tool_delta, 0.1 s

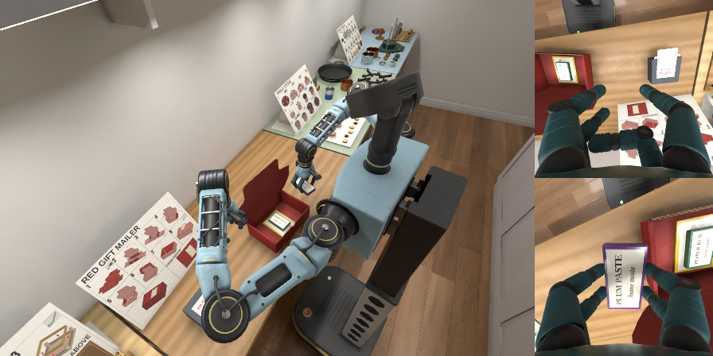R 109 925 818, 1 100 0, -78 1 -62, 45, tips 19 -29 130, 19 32 131, -19 31 131, -19 -30 131. L -168 708 452, 0 100 0, -63 0 -78, 43, tips 19 28 132, 19 -31 131, -19 -28 131, -19 -27 85. Base. Camera 1059, -5 73 69, 100 7 0

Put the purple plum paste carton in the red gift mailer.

R508569502499500491486t500526490i500457481m500458481r500540482 L500501500500500500500i500500500m500500500r500500500 B500500500
